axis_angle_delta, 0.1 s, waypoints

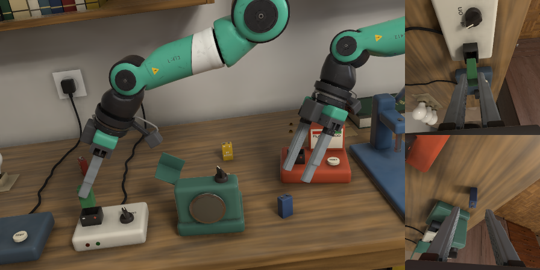R 1 6 93, -19 48 -86, -92 -38 0, 44. L 19 414 115, 2 53 -85, -100 4 0, 16. Base. Camera -668 203 522, 90 -3 -44, -9 -99 -12

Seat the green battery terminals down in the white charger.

right position: 0.0 0.0 0.0; rotation: 0.29 0.92 0.27 0.2
left position: 0.1 0.1 -1.3; rotation: -0.92 -0.38 0.01 0.2; gripper: 0.0
base: 0.1 0.0 0.0
